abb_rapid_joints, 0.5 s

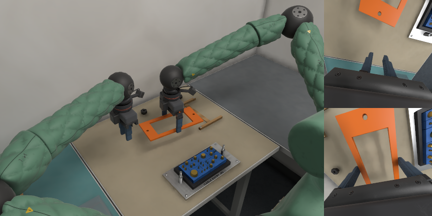R joints 123 28 -117 113 -66 71 -7, 670 -16 902, 0 0 -100, -99 15 0, 108. L joints 122 49 -110 117 110 -85 -26, 666 196 953, 0 0 -100, -100 0 0, 29. Torso joints 458. Camera -22 535 1653, 64 -47 -61, -60 -80 -1
T_ROB_R: MoveAbsJ [123.0,28.0,-116.5,112.5,-66.4,71.2,-7.4], vmax, fine, tool0;
T_ROB_R: g_MoveTo 107.8;
T_ROB_L: MoveAbsJ [121.7,48.6,-110.0,117.0,109.7,-85.0,-26.2], vmax, fine, tool0;
T_ROB_L: g_MoveTo 28.7;
Set_torso [458.0];

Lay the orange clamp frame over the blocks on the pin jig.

T_ROB_R: MoveAbsJ [130.0,30.5,-111.4,122.1,-60.1,73.9,-5.3], vmax, fine, tool0;
T_ROB_R: g_MoveTo 97.9;
T_ROB_L: MoveAbsJ [121.7,48.6,-110.0,116.8,109.7,-85.0,-26.3], vmax, fine, tool0;
